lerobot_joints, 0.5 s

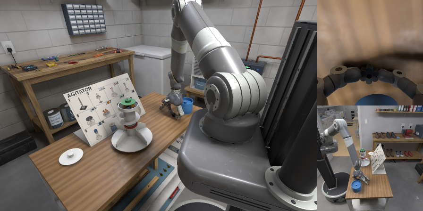R joints 54 54 -8 99 7 30 -42, 337 -477 4, 1 -1 -100, 80 -61 2, 25, tips 0 -27 158, 30 121 160, 0 22 159, -30 123 158. Torso joints 795. Base. Camera 104 422 605, 31 -81 -49, -94 -35 -1
{"j1.pos": 54.1, "j2.pos": 54.5, "j3.pos": -7.5, "j4.pos": 99.5, "j5.pos": 7.3, "j6.pos": 30.3, "j7.pos": -42.3, "grip.pos": 17, "thumb_x.pos": 0.0, "thumb_y.pos": -26.9, "thumb_z.pos": 157.7, "index_x.pos": 30.3, "index_y.pos": 121.4, "index_z.pos": 160.0, "middle_x.pos": 0.0, "middle_y.pos": 21.6, "middle_z.pos": 159.5, "ring_x.pos": -30.3, "ring_y.pos": 123.0, "ring_z.pos": 158.1, "t1.pos": 795.2, "forward.pos": 0.0, "left.pos": 0.0, "turn_left.pos": 0.0}

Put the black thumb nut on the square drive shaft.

{"j1.pos": 54.0, "j2.pos": 49.9, "j3.pos": -7.5, "j4.pos": 101.4, "j5.pos": 4.7, "j6.pos": 33.2, "j7.pos": -44.9, "grip.pos": 5, "thumb_x.pos": 0.0, "thumb_y.pos": -15.4, "thumb_z.pos": 152.7, "index_x.pos": 30.3, "index_y.pos": 106.9, "index_z.pos": 169.9, "middle_x.pos": 0.0, "middle_y.pos": 2.5, "middle_z.pos": 150.9, "ring_x.pos": -30.3, "ring_y.pos": 107.6, "ring_z.pos": 168.7, "t1.pos": 795.4, "forward.pos": 0.0, "left.pos": 0.0, "turn_left.pos": 0.0}
